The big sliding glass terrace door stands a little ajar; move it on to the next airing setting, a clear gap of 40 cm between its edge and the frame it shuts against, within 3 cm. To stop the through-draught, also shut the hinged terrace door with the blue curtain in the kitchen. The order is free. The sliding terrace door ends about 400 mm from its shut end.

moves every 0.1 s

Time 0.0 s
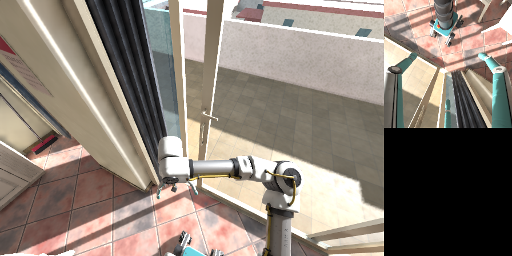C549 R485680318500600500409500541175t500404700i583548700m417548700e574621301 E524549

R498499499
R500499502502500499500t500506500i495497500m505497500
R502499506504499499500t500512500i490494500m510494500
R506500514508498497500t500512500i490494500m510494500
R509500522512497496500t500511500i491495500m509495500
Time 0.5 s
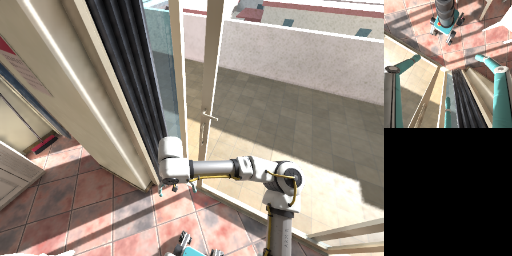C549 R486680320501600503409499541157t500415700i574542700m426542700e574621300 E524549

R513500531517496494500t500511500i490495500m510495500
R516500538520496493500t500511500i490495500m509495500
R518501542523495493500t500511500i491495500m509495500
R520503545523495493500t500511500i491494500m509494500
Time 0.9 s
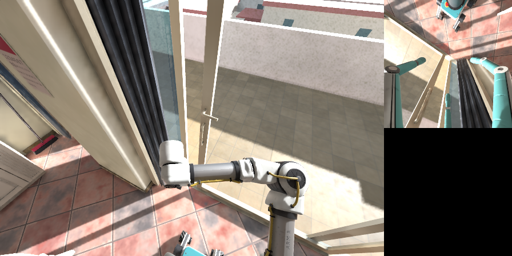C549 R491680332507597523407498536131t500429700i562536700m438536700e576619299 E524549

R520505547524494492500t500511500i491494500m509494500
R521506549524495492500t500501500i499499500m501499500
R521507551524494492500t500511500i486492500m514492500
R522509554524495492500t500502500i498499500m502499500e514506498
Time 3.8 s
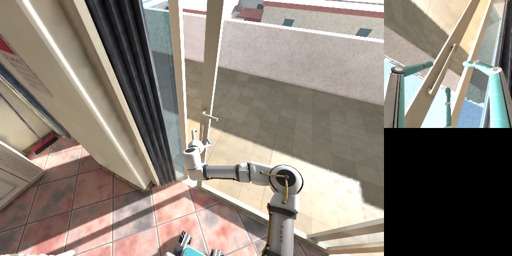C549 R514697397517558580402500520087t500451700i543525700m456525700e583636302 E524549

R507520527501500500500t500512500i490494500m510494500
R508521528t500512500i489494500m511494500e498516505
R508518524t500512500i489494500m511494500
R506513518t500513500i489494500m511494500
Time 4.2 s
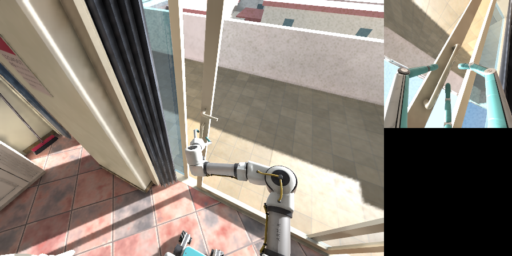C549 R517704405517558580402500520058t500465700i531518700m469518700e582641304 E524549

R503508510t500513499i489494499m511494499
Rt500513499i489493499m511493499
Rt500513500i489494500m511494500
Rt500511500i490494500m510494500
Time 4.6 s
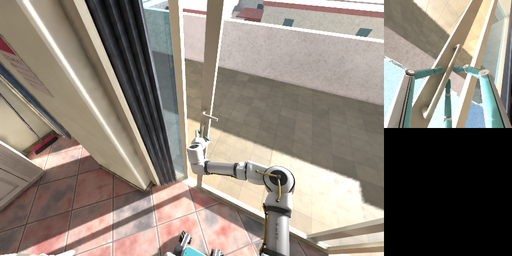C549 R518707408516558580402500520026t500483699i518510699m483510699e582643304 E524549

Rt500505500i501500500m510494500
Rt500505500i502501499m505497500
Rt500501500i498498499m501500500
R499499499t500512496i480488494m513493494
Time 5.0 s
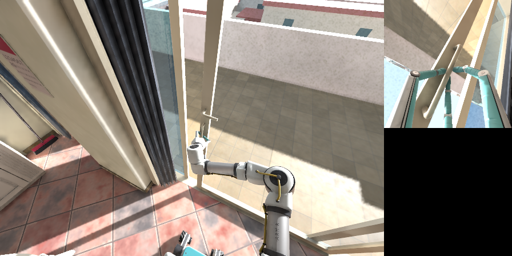C549 R518707408516558580402500520016t500489700i517511699m491505700e582643304 E524549

R502499497t500522490i466479485m527484485
R508499495t500528487i463477481m532481482
R516498489t500528487i473476484m532481481
R524498483t500527488i481475487m532480481
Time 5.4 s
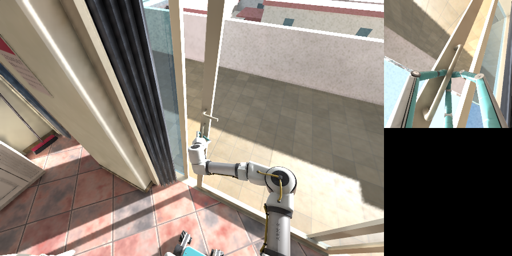C550 R520707407516558580402500520003t500495697i501511696m495505698e585643302 E524549

R535498477500500500500t500522490i477476485m529481483
R546498471t500518492i480476487m527480485
R555498466t500514494i484476489m524481487
R561497463t500510495i488475491m521480488
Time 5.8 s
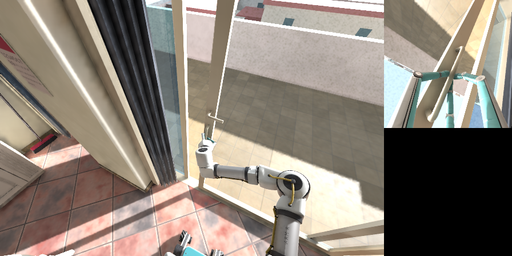C550 R531707401515558580402500518009t500500696i499519697m494512700e599643295 E524549

R563497462t500506497i492476493m518481490
R562497463t500504498i494478494m515483491e545494467
R559498464t500503499i496479496m513484493e541491466
R555498466i496481496m512486494
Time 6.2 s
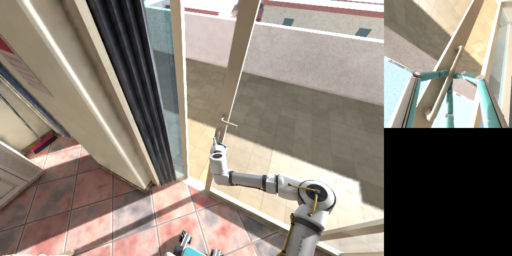C550 R545707394516558580402500519008t500497697i501517698m494510699e612642286 E524549

R552498468m512488494
R550498470t500507497i496486496m511490494
R548498471t500507497i497487497m510492495
R548498471t500506497i498487497m509491495e534503459
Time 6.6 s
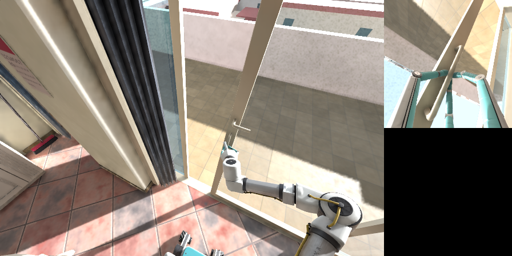C550 R560707386515558580402500519008t500496697i502515698m494509699e622641276 E524549

R545499472i497485497m510490495e531500460
R541499474i497482496m511487494e527500463
R535499477t500505498i494480494m514484492
R528498481i494479494m515484492
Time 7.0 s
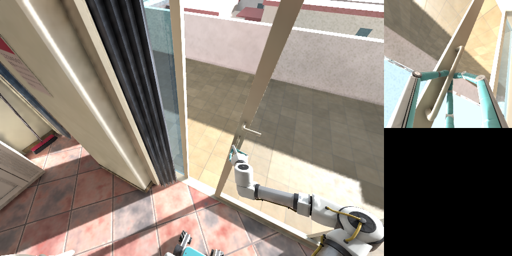C550 R571706380515558580402500519010t500497697i501518698m493511700e630641265 E524549

R519498486t500506498i494480494
Rt500509497i492481494m516486492
Rt500511496i491483494m515488492
Ri492485495m514490493
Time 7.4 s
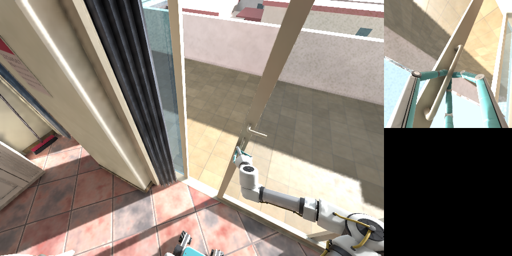C550 R575706378516558580402500520006t500495698i502513698m494507699e631641262 E524549

Ri493486495m513491493
hold
R498499496t500505498i497493498m506495497
R495499497t500499500i499500500m500500501
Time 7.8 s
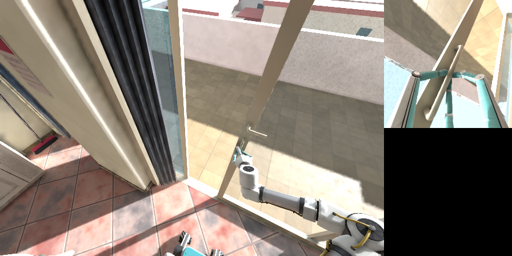C550 R575706378516558580402500520007t500494698i502514698m494507699e631641262 E524549

R493499498i501500500m499500500
R491499499t500499500i502500500m499501500
R491497497t500499500i503501500m499501499
R491494492t500499499i503501500m498501499
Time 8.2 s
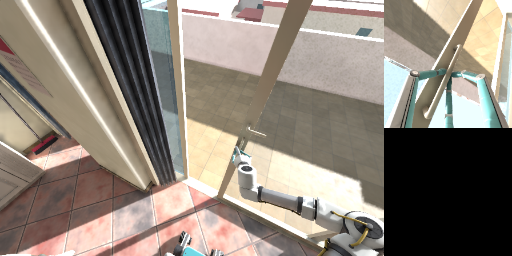C549 R573706379516558580402500520013t500489699i504515698m492508700e629641264 E524549

R491488485t500492500i510501501m492503500
R491482475t500485500i516501501m487505500
R491477470t500479500i520503501m484507500
R492478470t500480500i520505501m483508500
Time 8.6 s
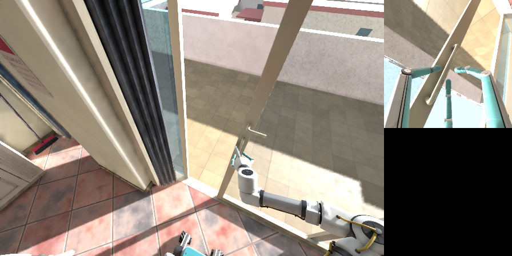C549 R571701373516558580402500520038t500473699i519516699m479513699e631639262 E524549

R494483477t500485500i517506500m485508500e505488486
R496489486i510503500m490505500e502491491
Ri505501500e502495494
R498498497
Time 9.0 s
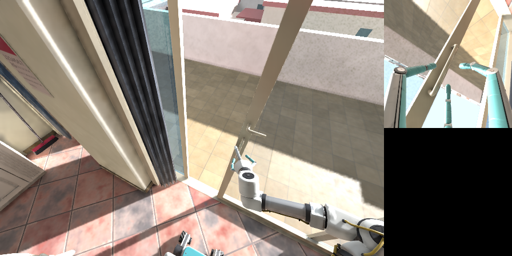C549 R570698368516558580402500520070t500458699i535521699m465521699e632636259 E524549

hold
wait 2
R497499500
R495499501500499499500
R491499502501498499500e501506502
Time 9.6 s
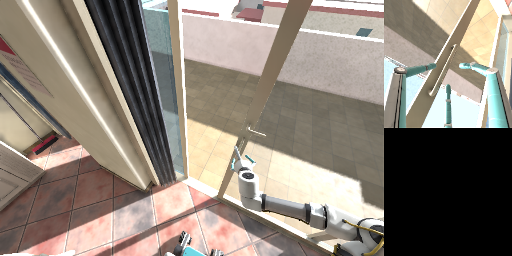C549 R570698367516558580402500520070t500458699i536521699m464521699e631636259 E524549

R486499503502497499500e500510505
R481498504502495498500e499516508
R476498505503494498500e499518510
R471497506504493498500e499523512
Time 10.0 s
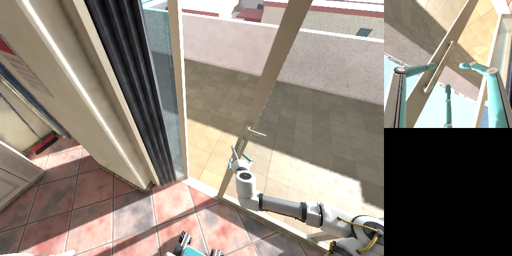C549 R565698369513556582401501515070t500458699i536521699m464521699e631640262 E524549

R466496507505492498500e497527516
R462495507506491498500e495533517
R459492507507491498500e494537518
R456491506507491499500e493541518
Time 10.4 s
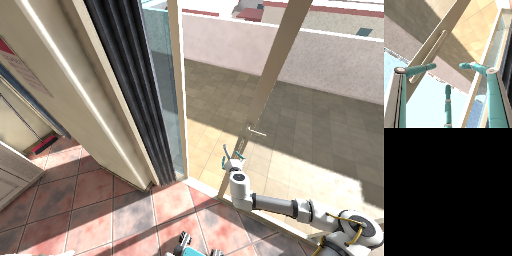C549 R554696371507551586400503506070t500458699i536521699m464521699e628648268 E524549

R456490506508491500500e490545518
R456488506509491501500e489549516
R457485505511492501500e486554515
R460482503511494502500e483559514
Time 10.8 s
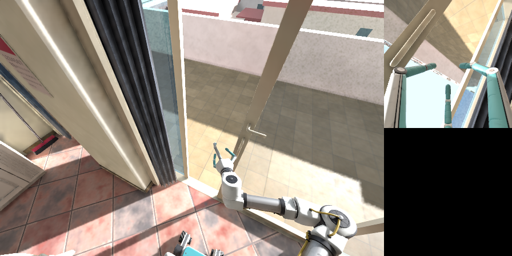C549 R540692374498543590400502497070t500458699i536521699m464521699e625663275 E524549

R465480502512496503500e479563512
R471478502512498504500e478566508
R479478501512501505500e475569504
R488478501511503506500e472570499
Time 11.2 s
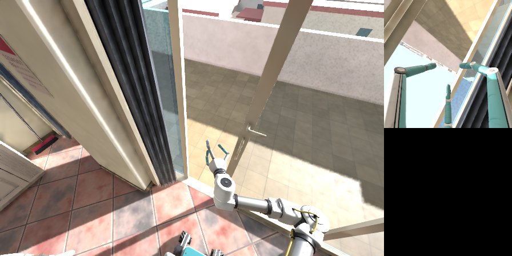C549 R530685375493532595400499493070t500458699i536521699m464521699e617682279 E524549

R498480500510506507500e469572494
R510483500509509508500e466572489
R521488499508512508500e463572485
R532495497506516508500e460571480
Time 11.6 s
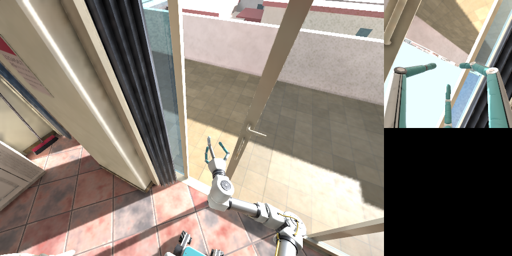C549 R531679375497523597400492499070t500458699i536521699m464521699e607705277 E524549

R542503495504518508500e458569475
R551512492501521507500e455565470
R558522488498523507500e454561466
R563531483496525506500e452557462
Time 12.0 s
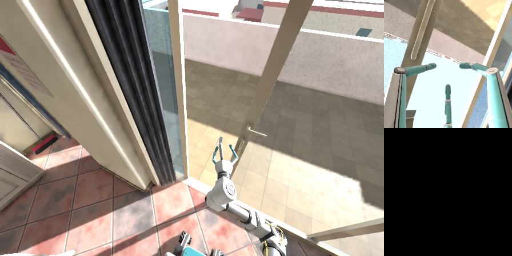C549 R548681373517521596404483520070t500458699i536521699m464521699e593726269 E524549

R567541477493526506500e451552459
R568549470490526505500e450548457
R567556463487526505500e450542456
R565562456485526504500e451536455
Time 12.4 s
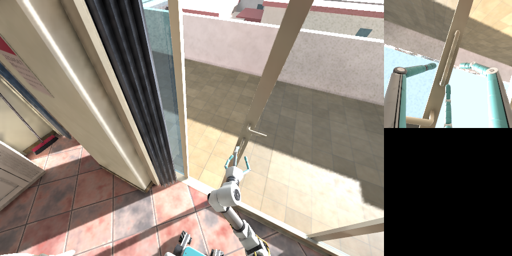C549 R572696365540532586414480547070t500458699i536521699m464521699e578742256 E524549

R561565450483525504500e452531455
R556566444482525503500e454526456
R549566440481523503500e456521457
R542564437480522502500e458516459
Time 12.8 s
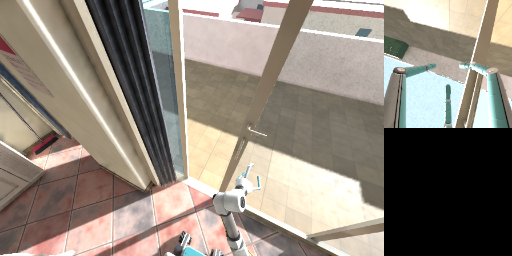C549 R592718347558548565431488571070t500458699i536521699m464521699e563751242 E524549

R536560435480520502500e461512461
R530555435481518502500e464509465
R525549438482516502500e467506468
R520543441483515502500e471504472
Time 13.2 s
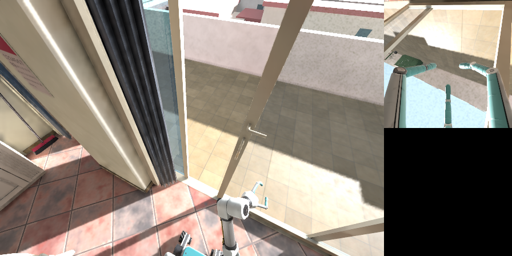C549 R604738325568561541446502584070t500458699i536521699m464521699e551755229 E524549

R515537446484513501500e475502476
R511530452486511501500e479501479
R508524460488509501500e483500483
R505518469491507501500e487500487
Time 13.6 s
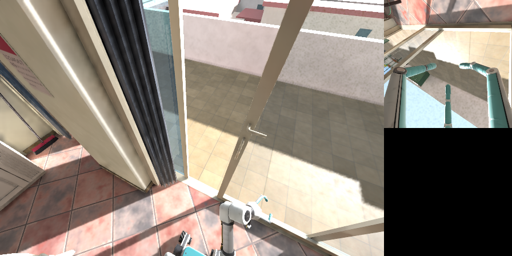C549 R609750308570567522457516589070t500458699i536521699m464521699e544755222 E524549

R503512477494505501500e491500491
R501507486496503500500e495500495
hold
hold
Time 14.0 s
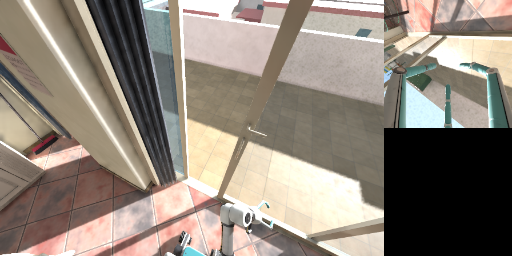C549 R610753302571569515461520590070t500458699i536521699m464521699e541755219 E524549

R499499499500500500500
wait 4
R499498500
hold
hold
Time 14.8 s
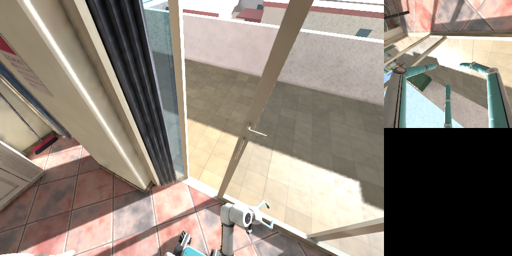C549 R610753301571569515461520590070t500458699i536521699m464521699e541755219 E524549

hold
E499500
E484500
E456500
E421500
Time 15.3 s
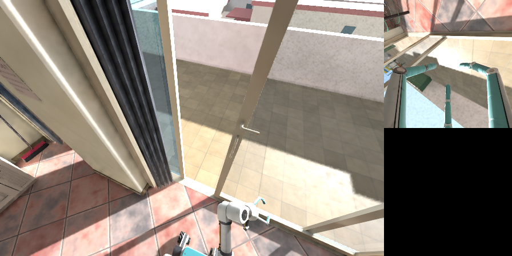C549 R603753311569569521453520586070t500458699i536521699m464521699e542755223 E519549

E393500
E381500
E390500
E417500
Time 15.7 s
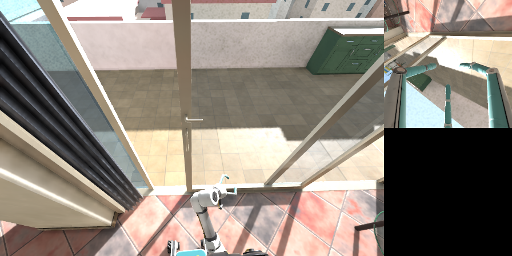C549 R557753347552569550420520556070t500458699i536521699m464521699e541755242 E493549

hold
hold
hold
hold
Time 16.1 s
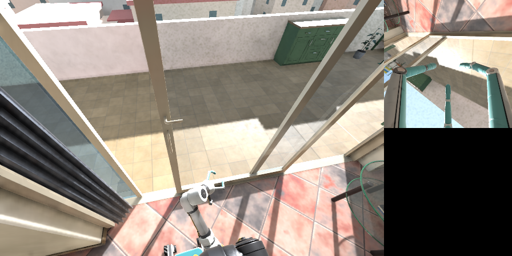C549 R543753353546569556414520546070t500458699i536521699m464521699e540755246 E486549

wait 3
B500500501
B501501506
B502501513
B502502521
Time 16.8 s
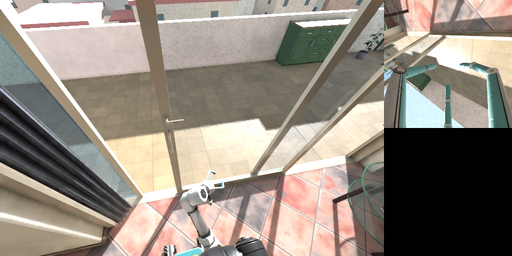C549 R542753353546569556414520546070t500458699i536521699m464521699e539755246 E486549

B503502528
B504503535
B505504542
B505505549
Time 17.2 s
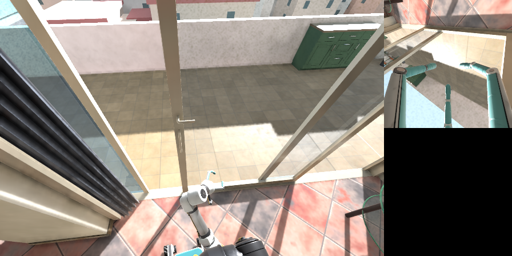C549 R542753353546569556414520546070t500458699i536521699m464521699e539755247 E486549

B506505555
B507506561
B508506566
B508507571
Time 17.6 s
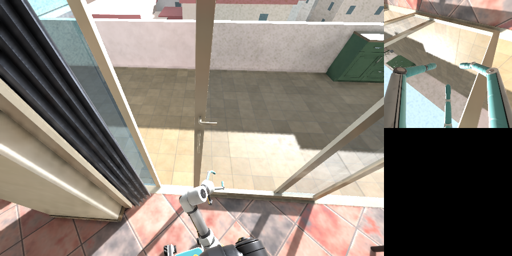C549 R542753353546569556414520546070t500458699i536521699m464521699e538755248 E486549

B509507575
B509508579
B509508583
B509509586
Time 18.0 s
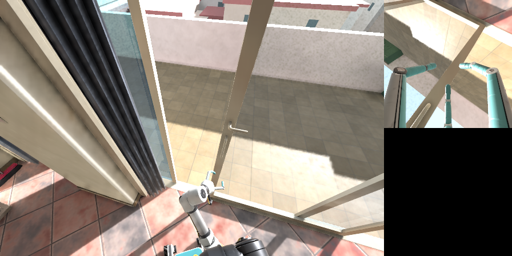C549 R542753353546569556414521546070t500458699i536521699m464521699e539755246 E486549

B510509587
B510509588
B510509589
B510509590
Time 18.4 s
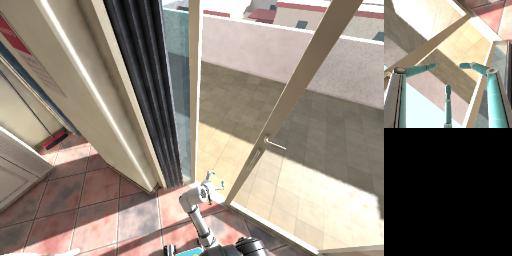C549 R542753353546569555414521546070t500458699i536521699m464521699e539755246 E486549

B510509589
B509508588
B509508586
B509508583
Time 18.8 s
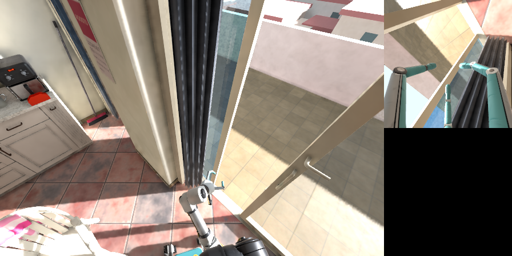C549 R543753353546569556414521546070t500458699i536521699m464521699e540755246 E486549

B509508580
B509507577
B508507572
B507507567
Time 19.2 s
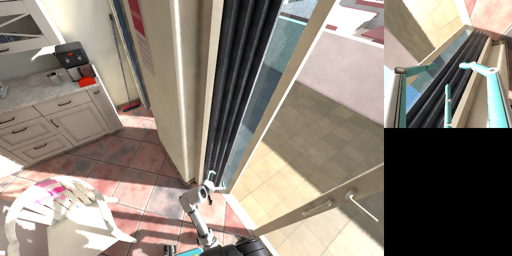C549 R543753353546569556414521546070t500458699i536521699m464521699e540755246 E486549

B507506562
B507505557
B506505550
B505504544
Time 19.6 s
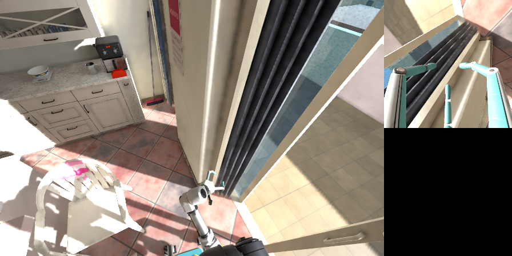C549 R543753353546569555414521546070t500458699i536521699m464521699e540755246 E486549

B504503537
B503503530
B502503522
B502502515
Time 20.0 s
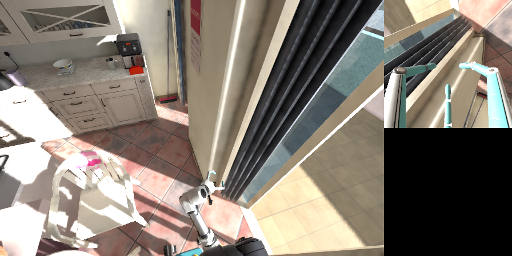C549 R543753353546569556414520546070t500458699i536521699m464521699e540755246 E486549

B501500508
B502500502
B504500500
B509500499
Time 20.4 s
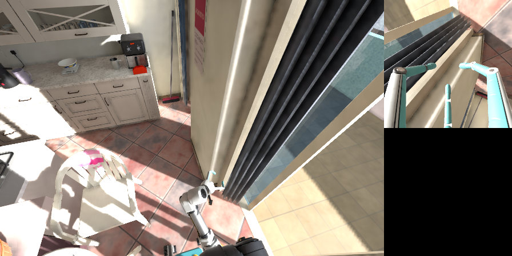C549 R543753353546569556414520546070t500458699i536521699m464521699e540755247 E486549

B514500500
B518500500
B522500500
B527500500
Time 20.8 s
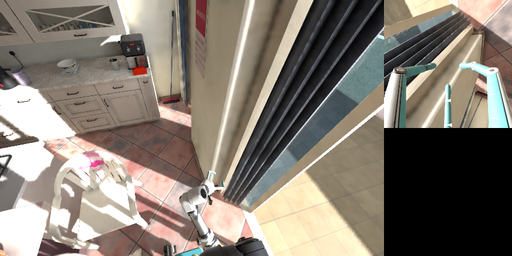C549 R543753353546569556414520546070t500458699i536521699m464521699e540755246 E486549

B532500500
B536500499
B539500499
B543501500
